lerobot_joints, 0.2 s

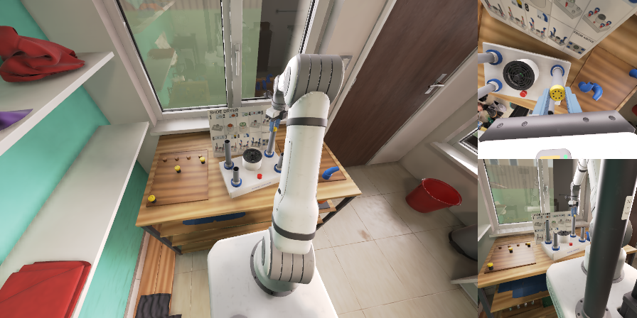R joints 18 33 87 0 59 -45, 621 -180 271, 1 0 -100, 46 -89 0, 29. Torso joints 521. Base. Head -12 49. Camera 0 135 790, 65 -13 -75, -20 -98 0
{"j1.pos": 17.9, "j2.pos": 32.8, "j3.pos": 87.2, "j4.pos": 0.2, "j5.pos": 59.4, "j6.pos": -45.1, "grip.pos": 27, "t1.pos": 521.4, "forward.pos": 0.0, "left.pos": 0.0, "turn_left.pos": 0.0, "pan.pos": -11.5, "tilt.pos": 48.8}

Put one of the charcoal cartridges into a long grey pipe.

{"j1.pos": 17.9, "j2.pos": 33.0, "j3.pos": 87.1, "j4.pos": 0.1, "j5.pos": 59.4, "j6.pos": -45.2, "grip.pos": 16, "t1.pos": 521.3, "forward.pos": 0.2, "left.pos": 0.0, "turn_left.pos": 0.0, "pan.pos": -11.5, "tilt.pos": 48.8}
